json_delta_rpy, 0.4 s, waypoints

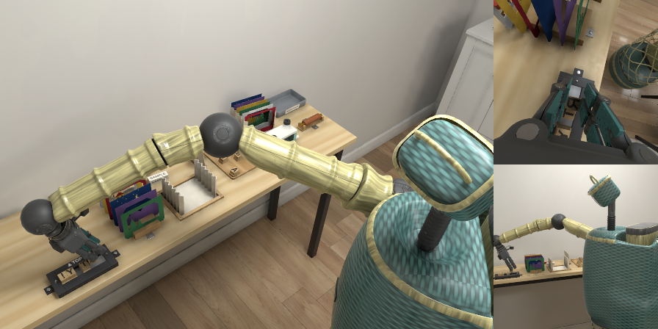R 877 9 75, -26 -35 -90, -80 60 0, 25. Base. Camera 327 723 1179, 13 -72 -68, -97 -23 6

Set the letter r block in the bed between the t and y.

{"arm": {"position": {"x": 0.4, "y": -0.2, "z": -3.6}, "rotation": {"roll": 0.4, "pitch": 0.4, "yaw": 0.0}, "grip": 0.18}}
